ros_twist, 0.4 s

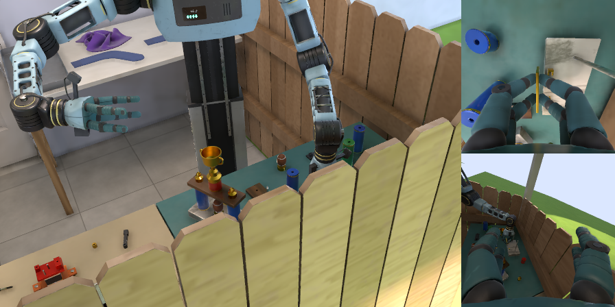R 542 -227 497, 16 98 -7, 93 -13 35, 112, tips 19 -66 131, 19 66 131, -19 66 131, -19 -66 131. L 456 261 78, -1 0 -100, 94 33 -1, 0, tips 19 6 130, 19 -7 131, -19 -7 131, -19 6 130. Base. Camera 1414 -75 1035, -78 6 -62, 14 99 -8

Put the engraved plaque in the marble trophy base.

right_twist: {linear: {x: 0.000, y: -0.001, z: 0.000}, angular: {x: 0.00, y: 0.00, z: 0.00}}
right_gripper: {position: 0.112}
right_thumb: {thumb_x: 0.000, thumb_y: 0.000, thumb_z: 0.000}
right_index: {index_x: 0.000, index_y: 0.000, index_z: 0.000}
right_middle: {middle_x: 0.000, middle_y: 0.000, middle_z: 0.000}
right_ring: {ring_x: 0.000, ring_y: 0.000, ring_z: 0.000}
left_twist: {linear: {x: 0.030, y: -0.011, z: -0.004}, angular: {x: -0.01, y: 0.01, z: 0.00}}
left_gripper: {position: 0.000}
left_thumb: {thumb_x: 0.000, thumb_y: 0.000, thumb_z: 0.000}
left_index: {index_x: 0.000, index_y: 0.000, index_z: 0.000}
left_middle: {middle_x: 0.000, middle_y: 0.000, middle_z: 0.000}
left_ring: {ring_x: 0.000, ring_y: 0.000, ring_z: 0.000}
cmd_vel: {linear: {x: 0.000, y: 0.000}, angular: {z: 0.000}}
